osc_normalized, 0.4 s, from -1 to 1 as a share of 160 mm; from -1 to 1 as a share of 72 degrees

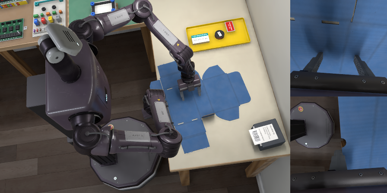R 299 -5 5, 3 1 -100, 99 12 3, 0. L 503 76 17, 4 -37 -93, 99 11 0, 80. Base. Camera 380 -557 1561, -7 40 -91, 98 -13 -14

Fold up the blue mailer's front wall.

[0.018, 0.000, 0.084, 0.011, -0.118, 0.000, 1.00, 0.000, 0.000, 0.000, 0.000, 0.000, 0.000, -0.45, 0.000, 0.000, 0.000]
